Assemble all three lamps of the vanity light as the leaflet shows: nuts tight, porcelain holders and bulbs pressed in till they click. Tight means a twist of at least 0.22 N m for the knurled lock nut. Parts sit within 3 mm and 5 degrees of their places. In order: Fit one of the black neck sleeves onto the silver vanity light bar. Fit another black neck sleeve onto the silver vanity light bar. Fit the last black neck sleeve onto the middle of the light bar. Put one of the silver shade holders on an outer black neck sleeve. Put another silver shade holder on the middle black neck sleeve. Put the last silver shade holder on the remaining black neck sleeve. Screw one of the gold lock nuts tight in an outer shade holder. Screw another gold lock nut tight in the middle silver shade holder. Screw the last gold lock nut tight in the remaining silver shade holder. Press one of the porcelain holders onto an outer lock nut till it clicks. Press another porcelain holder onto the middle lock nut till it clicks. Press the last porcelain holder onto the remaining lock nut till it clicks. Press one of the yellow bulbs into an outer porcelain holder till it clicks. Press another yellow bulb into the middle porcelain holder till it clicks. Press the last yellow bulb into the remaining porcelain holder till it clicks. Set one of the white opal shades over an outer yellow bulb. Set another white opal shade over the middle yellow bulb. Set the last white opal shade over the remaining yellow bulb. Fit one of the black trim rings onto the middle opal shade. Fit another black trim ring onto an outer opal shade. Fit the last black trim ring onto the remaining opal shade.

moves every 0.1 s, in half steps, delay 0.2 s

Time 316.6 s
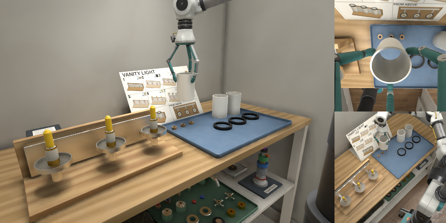C517 R513533470500600501599500511073t500458699i538522699m463521699e598443446

R405446384
R405452384500498500500
R403456383
R403458383
R403462381
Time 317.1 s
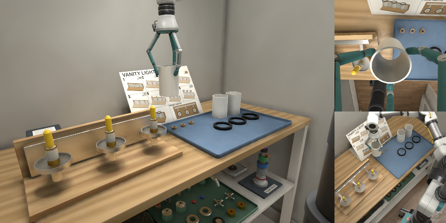C517 R495524449500600500599500512073t500458699i538522699m463521699e583437445

R401466381e402480472
R401470381
R401474381500498500500
R400476379
R401478381
